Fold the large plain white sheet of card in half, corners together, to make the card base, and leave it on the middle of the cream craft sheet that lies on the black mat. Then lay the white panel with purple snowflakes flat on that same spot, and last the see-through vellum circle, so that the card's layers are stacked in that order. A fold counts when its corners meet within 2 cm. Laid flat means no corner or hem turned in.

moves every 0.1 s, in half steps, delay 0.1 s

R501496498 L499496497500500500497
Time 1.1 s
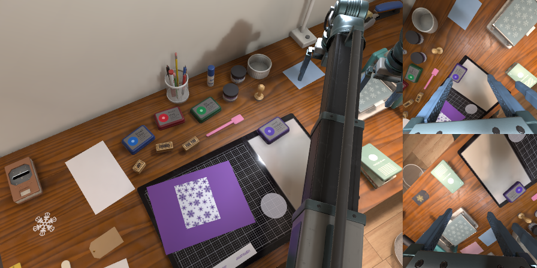C561 R623695383500600500404500529080e623632358 L589695400500600500595500470080e581632376

R485496494503498499500 L482496495503502499500
R459496489505492498497 L455496494507504498490
R421494478510486497500 L413494488512506496500
R390494469517480496496 L372494481517508496490
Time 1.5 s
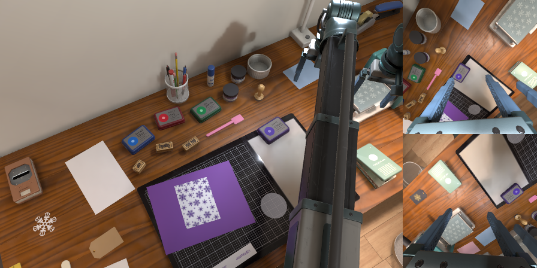C561 R615695381501600504403500524080e615632354 L579695400502600504595500468070e571632372

R366492464519474494500 L348492479517510494500
R360490462520472497500 L340490478520512493493
R360490464520474497500 L339488479520512493500
R362488463520474497496 L341488478520512493493
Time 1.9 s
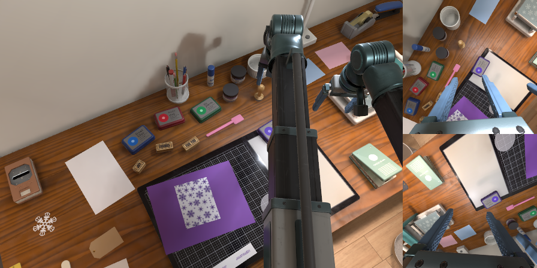C561 R586694374503598519400502505076e590632338 L546694396508598518592500460055e540632359

R362486465520474499500 L343486481518512492500
R360486464520474499500 L341484480518512492492
R362484465520474499500 L343482479518510492500
R360482462521472501496 L341480478518510492493
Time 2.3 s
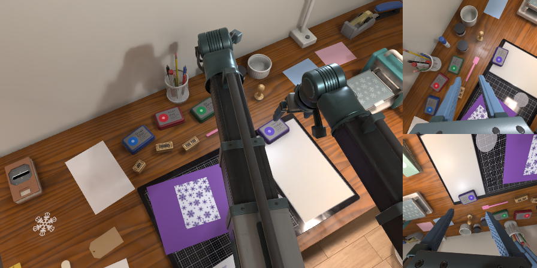C561 R557692367499595533401504487072e567632323 L513692392517594530588499452040e507632348

R360480462521472501500 L341478478519512490500
R364480463521474501500 L343478479519512490493
R362478465521474501500 L341476480519512490500
R362476463521474501496 L345476480517512489492
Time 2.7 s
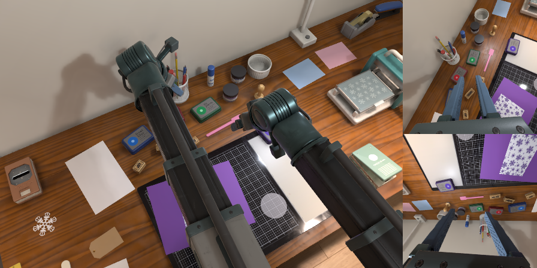C561 R523688358490588547406508466064e546632310 L474687387528586541583500444019e473632340

R362474463520474503500 L345474480517512489500
R364474463520474503500 L343472479517510489493
R364472463520476503500 L343470479517510489500
R362470463519474505497 L343468479515512489496
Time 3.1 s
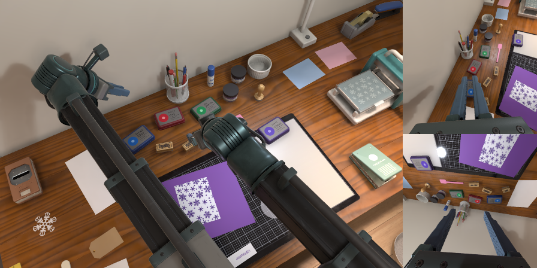C561 R498683351481581556413512453064e526632298 L445682384538579548579500438011e437632334

R362468463519474505500 L343466481516512487500
R364468463519474505500 L345466480516510487495
R364468463519476505500 L370470483512508490500
R364466463521476508497 L404476487509508493500
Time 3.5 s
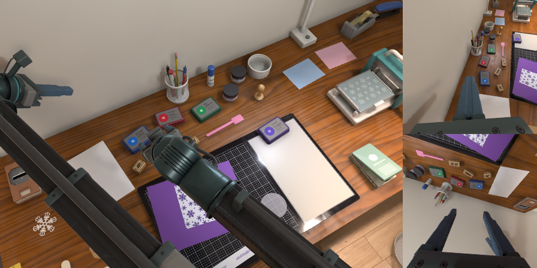C561 R468677344467572562422517439061e508632289 L412677380549570553574500432000e402632330

R385468469517478506500 L449482493506504496500
R417474477513484505500 L481490495
R456482487507490505500 L501492498500500500500
R483490494
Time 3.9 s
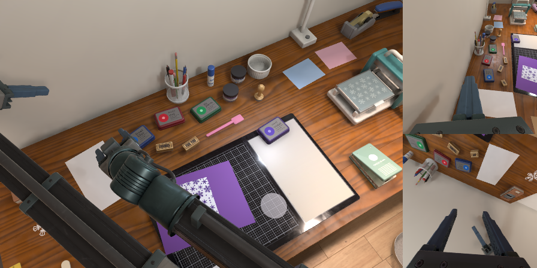C561 R449673339457564564429520432058e496632285 L405675379551567553572500431000e393632330

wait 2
L501494498
R503496499
hold
R503494497
hold
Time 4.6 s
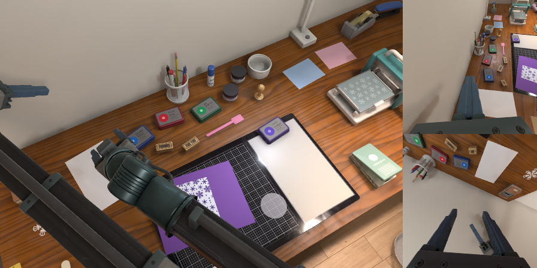C561 R449673339457564563430520432058e496632285 L405675379551567553572500431000e393632330

hold
R503496499
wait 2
R503498499 L503496499
R501504498e496508500 L503504499e499508502
R501514498e496518500 L503512499e498518499
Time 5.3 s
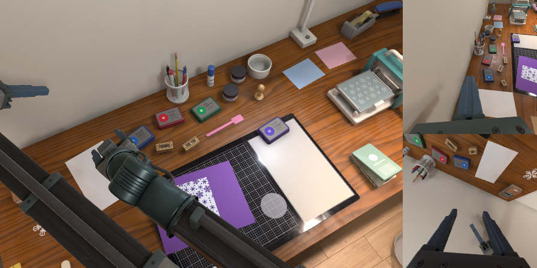C561 R449673339457564563430520432058e496633285 L405676379551568553572500431000e393633330

R501524498e496528500 L501522498e498528499
R503532499e497536501 L501530498e498536499
R503540499e495542502 L501540498e499542502
R503548499e494546504 L503548499e501546503
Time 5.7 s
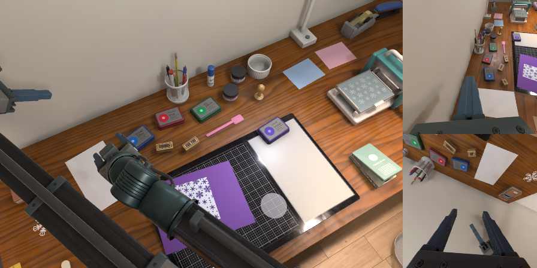C561 R449681339457564563430520432058e496640285 L405683379551568553572500431000e393640330

R501556498e492546505 L503554499e502546505
R501552498e492546505 L503552499e501546503
R503550499e495544502 L501548498e499544502
R503548499e497546501 L501546498e497546501
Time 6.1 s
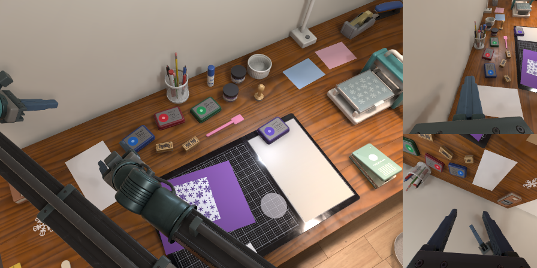C561 R449690339457565562430519432058e496650285 L405693379550569552572500431000e394650330

R503546499e496544500 L501544498e498544499
R501548498e496544500 L503546499e499544502
R501548498e495546502 L503548499e499546502
R501548498e495544502 L503548499e499544502
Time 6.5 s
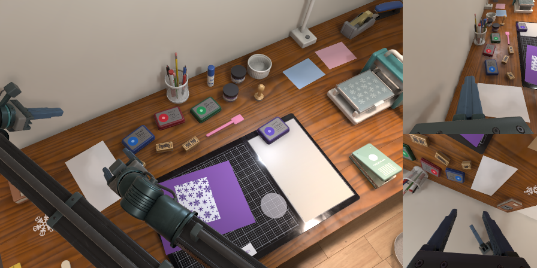C561 R449700339457566562430519432058e496660285 L405703379550569552572500431000e394660330

R503548499e496546500 L501548498e498546499
R503548499e496544500 L501546498e498544499
R503548499e496546500 L501546498e498546499
R501546498e496544500 L501546498e498544499
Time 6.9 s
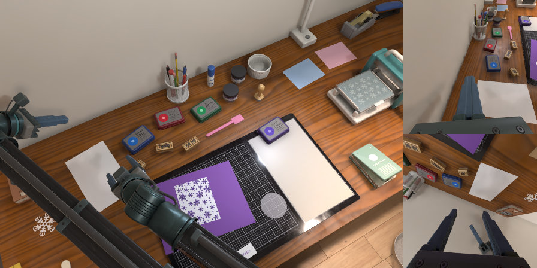C561 R449712339457566562430519432058e496670285 L405714379550569552572500431000e394670330

R501546498e496544500 L503544499e498544499
R501546498e496546500 L503544499e498546499
R503548499e497544501 L501546498e500544500
R503548499e495544502 L501546498e499544502
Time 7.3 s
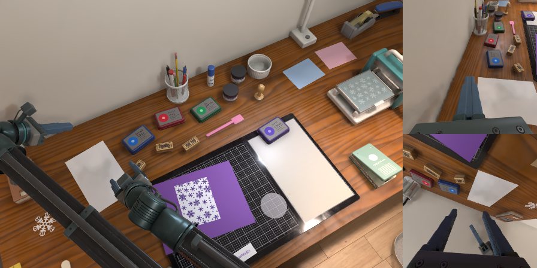C561 R449720339457565562430519432058e496680285 L405723379550569552572500431000e394680330

R503546499e496544500 L501546498e499544502
R500546500e496544500 L503546499e499544502
R500546500e496544500 L503546499e500544500
R501546498e496546500 L501544498e498546499
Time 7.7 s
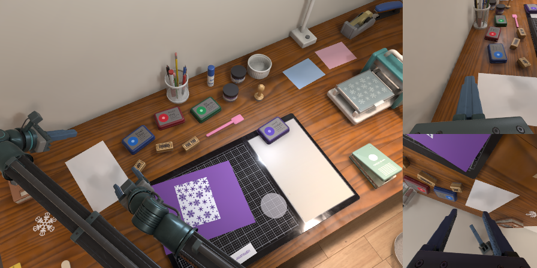C561 R449732339457565562430519432058e496690285 L405734379550569552572500431000e394690330

R503544499e498544499 L501542498e498544499
R503538499e499544497 L501538498e496544499
R503530499e500540496 L503530499e494540498
R501520498e499528497 L501518498e496528499
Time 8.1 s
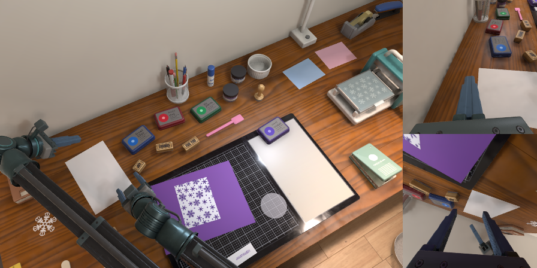C561 R449740339457564563430520432058e496700285 L405742379551568553572500431000e393700330

R501508498e496512500 L501506498e498512499
hold
hold
R503502497497500497500 L502504501496500505500
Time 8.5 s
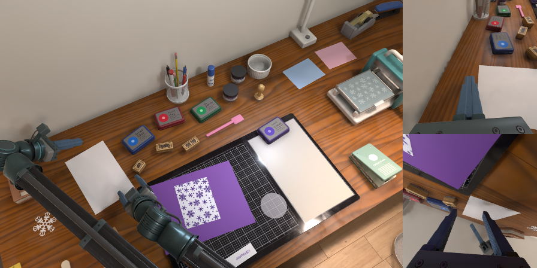C561 R449742339457564563430520432058e496701285 L405744379551567553572500431000e393701330

R504512495491500495500 L504518501489500511500
R506522496486500491500 L504528501484500515500
R506528496483500489500 L502530501483500517500
R506526496483502489500 L502522501486500514500
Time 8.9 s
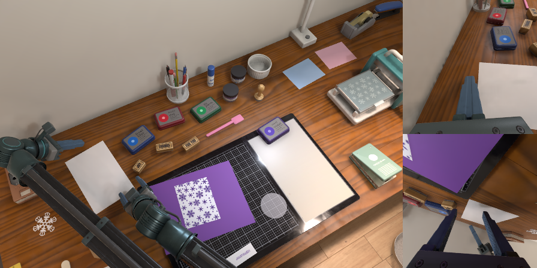C561 R450746338460570559430518431058e495701288 L406749379546575547572500431000e397701334

R503520497486500491500 L501512498492500510500
R501514498490500492500 L501504498
R500510500493500495500
hold
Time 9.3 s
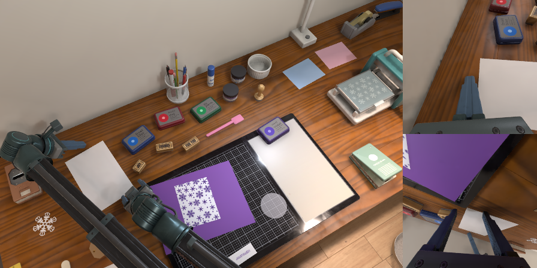C561 R450750337464577552431516429058e492701291 L406751380541580544572501431000e399701336

R500504500
hold
hold
R500500500503500497500 L503500499498500499500
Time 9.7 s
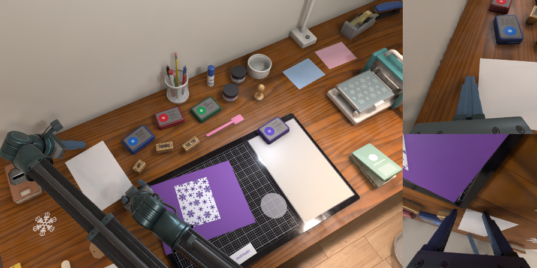C561 R450750338464578551431515429057e493701291 L406751380541580544572501431000e399701336

R500496500505500498500 L503498497501500498500
L507496492501502498500
L512496485
L517496479
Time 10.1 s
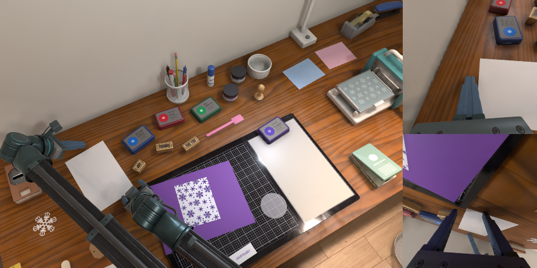C561 R450750337463577553431516429058e493701290 L406751379542579545572501431000e399701334

L520496476498500499500
L521496474
R500496500503500499504 L521496472
L525496467
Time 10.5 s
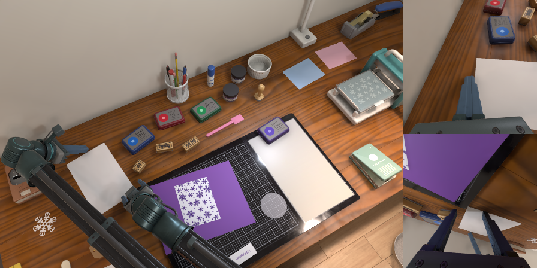C561 R450750338464577553431516429058e493701290 L409751375542579545572501431000e403701329

R498494499503500499509 L529494462501502498500
R496492499504496500500 L535494453501508498500
R493492497504492500512 L533492448501516498500
R488492498504490500500 L529494445501524498500
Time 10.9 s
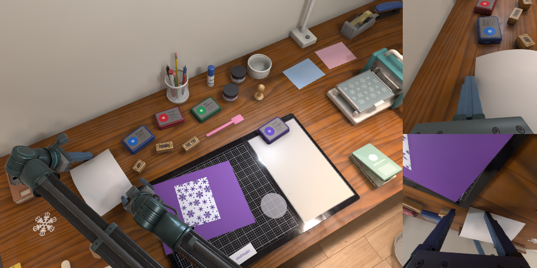C561 R450749338463576554432517428072e493701290 L415751366544578544570501428000e407701322

R488492498505490498505 L529494445501528498500
R490492498505488498500 L531494441500530500500
R489492496505488498503 L529496440500530500500
R490492498504488500500 L529496440498528499500
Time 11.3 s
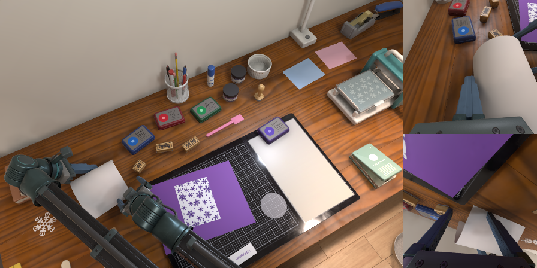C561 R448749337460575553439520424080e493701290 L421751355552578534554501416000e408701317

R488492498504486500500 L531494441498528499500
R492492499504482500500 L531490446501528496500
R494490498506476500500 L531486452502522494500
R496488499506472500500 L530484460503510493500
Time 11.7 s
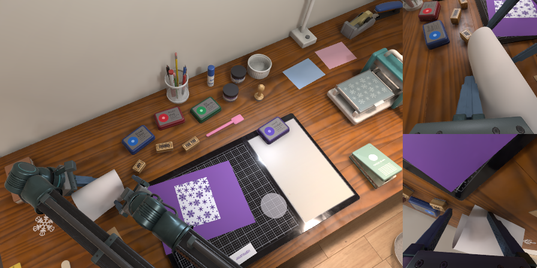C561 R445748337454573550448523418080e494701291 L427750343559577523536500407000e411701312

R497488497506470502500 L529482464504500491500
R499488497506474502500 L521484472503494493500
R499490497504482501500 L513486482502492494500
R501494498502490501500 L508490490
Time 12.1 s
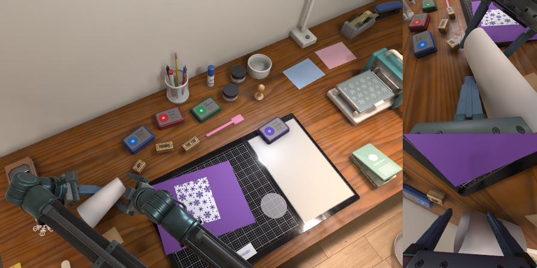C561 R444746336444571543465527410080e499701294 L432748336563573525536500407000e413701305

hold
hold
R500496500
hold
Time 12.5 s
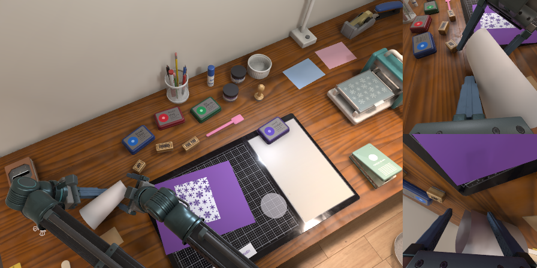C561 R444746336443571542467527409080e499701295 L432747336564573526538500407000e414701305

hold
hold
R501496498
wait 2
R497494501504490500500
R493492502510478497500
R489488502519464494500 L503494497500500500500
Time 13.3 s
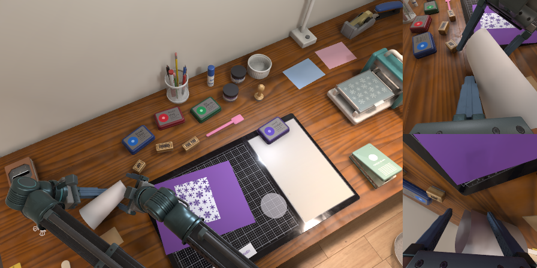C561 R444746337441570540472529408080e500701296 L432747336564573526537500407000e414701305

R485486501527452491500
R483484500533446491500
R484484498536448490500 L501494498500498500500
R484486496538452489500
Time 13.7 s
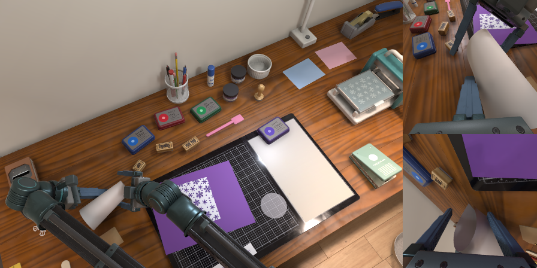C561 R440744337433567532505548412080e501701301 L433747335564572526538500407000e414701304

R486488492538458489500
R490490492537468488500
R493490489535476488500
R495492490533486487500 L501496496
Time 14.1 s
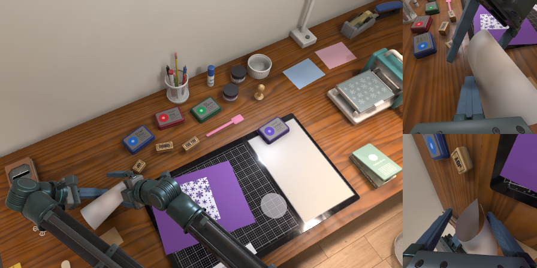C561 R437742336430565531532567433080e500701299 L433747335564572526538500408000e414701304

R497494492529494485494
R497496492525500486500 L501494496
R498496493520504486487 L500494494
R502498494515508489500 L500492494501498498500
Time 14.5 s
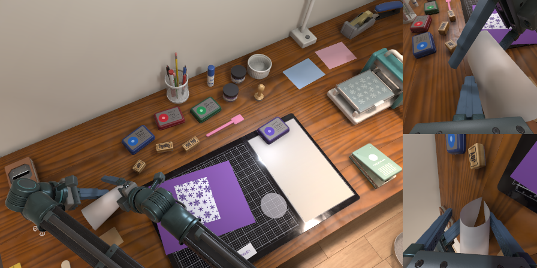C561 R436742334436564542542575449080e496701292 L433747335564572526538500408000e414701303

R501500496510508491477 L500490494501496496500
R503502497505506493500 L498490493501496496500
R504504495501504492472 L498492493501496498500
R507506494498502493500
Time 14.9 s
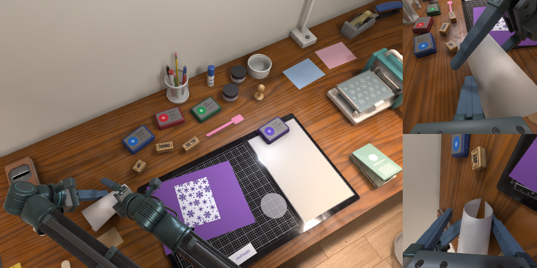C561 R437743334442566548545575452069e493701289 L432746333565571528541500409000e413701301

R507506494498502495500 L503494499
R506504496497502497500 L503494499
R504502495497500497500
hold
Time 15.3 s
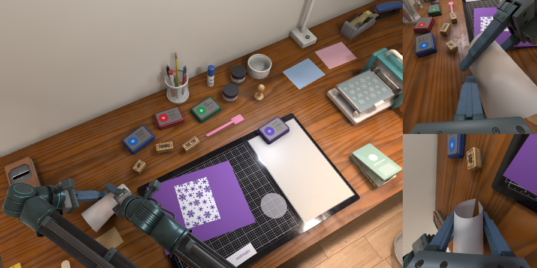C561 R438745332445569548547573450052e492701288 L432746333565571529541500409000e413701301

hold
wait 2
R503498499500500500493 L494492498503496499500
R503500497498500499490 L488488498504492495500
R504502495497500497490 L477482498503488493500
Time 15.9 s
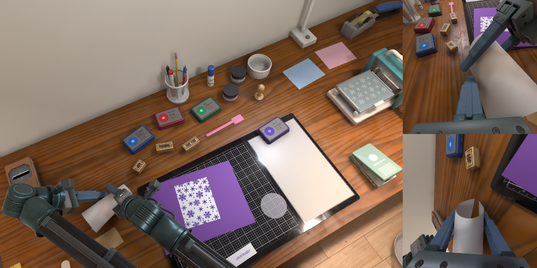C561 R438745332446569547548572450052e492701288 L431746333565570531543500410000e412701299

R507504494498500495490 L471478498504488491500
R507506492498500495490 L469480497505490491500
R508506490498498495490 L475484499505492493500
R507506492498496493490 L478490502
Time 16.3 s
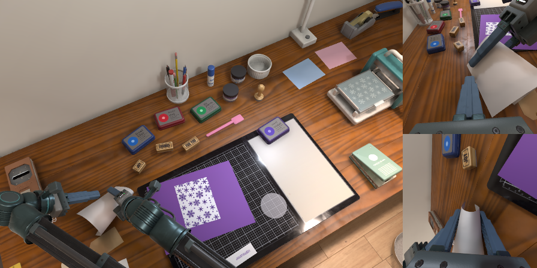C561 R439747331448572546550570448042e492702288 L425743333566565538550500413000e405702296

R508506490499494491490 L481492504500498500500
R507502492500494494490 L483494504
R510504491498496493490 L486496503
R508502497500498496490 L493496502
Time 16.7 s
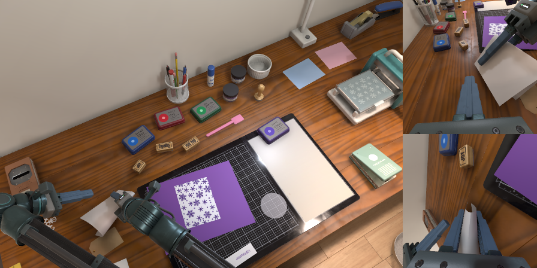C561 R440748329450575544555567450022e492701288 L421742334566564539551500414000e402701296

R503498499501498498490 L498496499
R503496499500498500494
R501496498500500500494
hold
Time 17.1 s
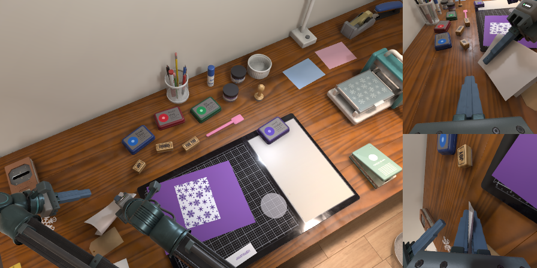C561 R441749329450575543557566451003e492701288 L420742334566564539551500414000e401701296

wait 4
L503494499
hold
hold
R510490502503500503500 L498492499501498498500
R520480503507500509500 L493488502503498497500
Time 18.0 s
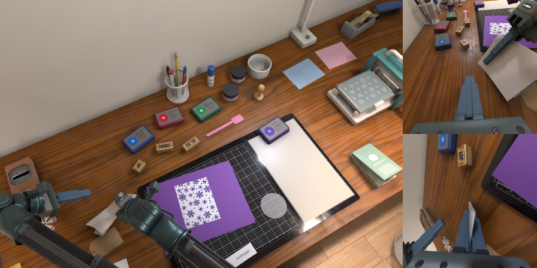C561 R441749329450575543557566451003e493701288 L421742334566564539551500414000e401701296

R532466506513500516500 L487486501504496495500
R541456509518500520500 L480484503504494495500
R550450510519500522500 L478480502505492493500
R560452512518502520500 L478480502505494493500
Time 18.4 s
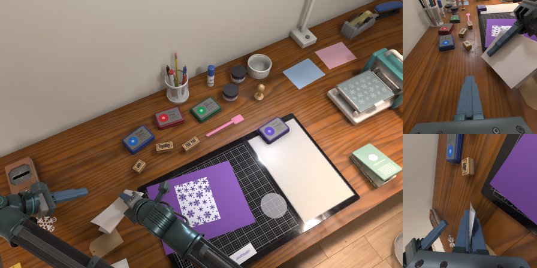C561 R448742331443565550549576458003e506701284 L417740334567561543554500416000e397701295

R583462519513504516500 L482482502504494495500
R608476526507506509500 L487486501503496497500
R627488531503510503500 L500490500501498498500
R637494533502512501500 L515494499500500500510
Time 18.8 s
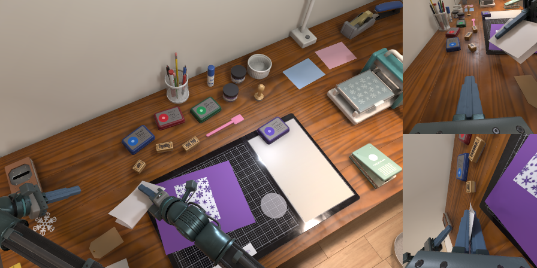C561 R467736336439555557540584462003e526701284 L413737335567557547557500418000e394701293

R639496534500512500500 L544496497500504500509
R641498534500512500500 L569498494500506500517
R641498534500512500500 L588498495499508502500
R642498532500512500500 L595498493499510502525
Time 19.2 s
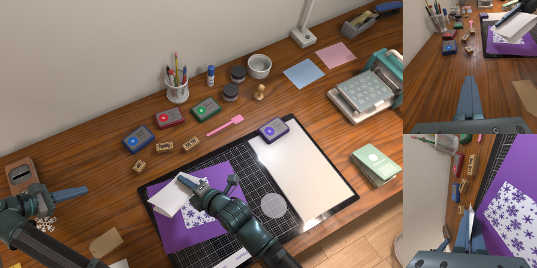C561 R496736343444554562536584460003e550702285 L424738334569557545555500416000e405702294

R641496534500512500500 L596498494499510502500
R641496534501512498500 L596498494499510502526
R639498534501514498500 L596498494499510502500
R639498534500514500500 L597498492499512502510
